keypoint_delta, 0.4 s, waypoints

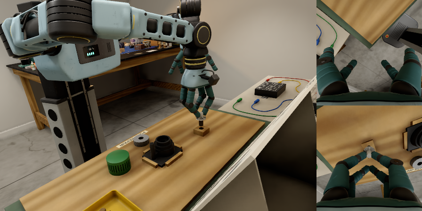R 93 266 597, 0 100 0, -89 0 -45, 7, tips 19 -12 131, 19 11 131, -19 6 130, -19 -5 130. L 112 188 799, 0 100 -1, -100 0 5, 112, tips 19 83 123, 19 -82 123, -19 -39 131, -19 38 131. Base. Camera 346, -4 37 93, 100 10 0

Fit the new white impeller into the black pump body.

R450462460493500498505500504t500508497i500488495m500490494r500510495 L500500500500500501500500501t500500500i500500500m500501500r500500500 B500501500
